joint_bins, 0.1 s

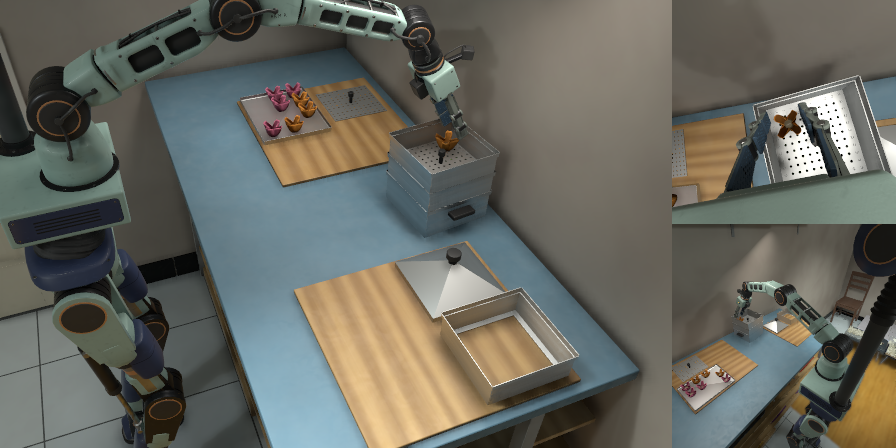R joints 5 62 -7 44 15 49 -19, 828 -74 1045, 44 4 -90, 8 -100 -1, 52. Torso joints 446. Base. Camera 118 -1148 1822, 28 71 -65, 93 -37 0

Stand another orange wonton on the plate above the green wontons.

125 120 127 136 127 127 131 96 128 128 128 128
